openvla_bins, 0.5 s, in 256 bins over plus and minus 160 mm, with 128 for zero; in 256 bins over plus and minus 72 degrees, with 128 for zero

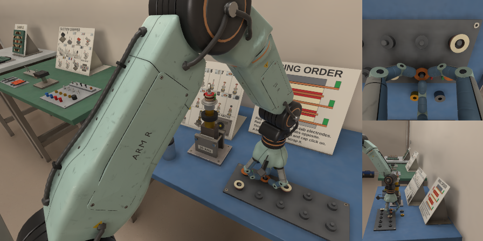R 265 184 645, 8 82 56, -44 -47 76, 25, tips 0 -23 132, 18 9 133, -16 9 133. Base. Camera 559, -8 -82 -57

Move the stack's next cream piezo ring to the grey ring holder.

125 104 111 128 128 128 73 128 125 128 132 131 128 122 131 128 128 128 128
